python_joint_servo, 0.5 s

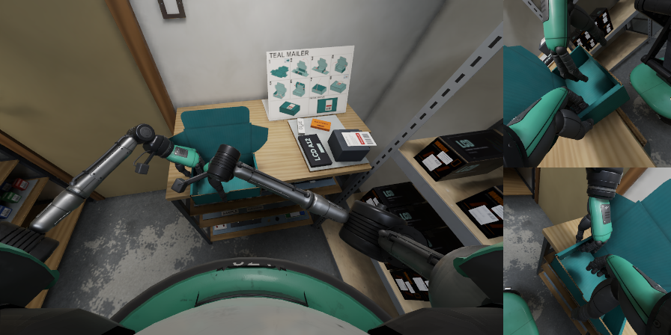R joints 35 9 -65 102 17 -84 40, 365 109 908, -13 -7 -99, 85 50 -15, 83, tips 15 -2 125, 21 95 125, 4 96 125, -12 96 122, -27 96 107. L joints 25 43 -31 88 79 -76 -67, 437 215 868, -1 6 -100, -9 99 6, 4, tips 15 -41 123, 20 -60 126, 3 -60 125, -12 -59 121, -28 -58 109. Torso joints 361. Base. Head 0 53. Camera 86 0 1409, 58 0 -81, 0 -100 0
right.servo_j([0.617, 0.165, -1.143, 1.786, 0.302, -1.468, 0.696])
right.gripper.move(0.083)
right.move_thumb(0.015, -0.002, 0.125)
right.move_index(0.021, 0.095, 0.125)
right.move_middle(0.004, 0.096, 0.125)
right.move_ring(-0.012, 0.096, 0.122)
right.move_little(-0.027, 0.096, 0.107)
left.servo_j([0.441, 0.744, -0.546, 1.541, 1.371, -1.330, -1.176])
left.gripper.move(0.004)
left.move_thumb(0.015, -0.041, 0.123)
left.move_index(0.020, -0.060, 0.126)
left.move_middle(0.003, -0.060, 0.125)
left.move_ring(-0.012, -0.059, 0.121)
left.move_little(-0.028, -0.058, 0.109)
torso.move(0.361)
base.move(0.000, 0.000, 0.000)
head.move(-0.001, 0.918)

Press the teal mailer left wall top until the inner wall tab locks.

right.servo_j([0.535, 0.088, -1.300, 1.769, -0.094, -1.469, 1.065])
right.move_thumb(0.015, -0.001, 0.125)
right.move_middle(0.004, 0.095, 0.125)
right.move_little(-0.027, 0.096, 0.106)
left.servo_j([0.441, 0.745, -0.546, 1.544, 1.370, -1.330, -1.173])
left.gripper.move(0.001)
left.move_thumb(0.018, -0.059, 0.115)
left.move_index(0.020, -0.046, 0.120)
left.move_middle(0.004, -0.055, 0.123)
left.move_ring(-0.012, -0.059, 0.120)
left.move_little(-0.027, -0.058, 0.109)
head.move(0.001, 0.917)
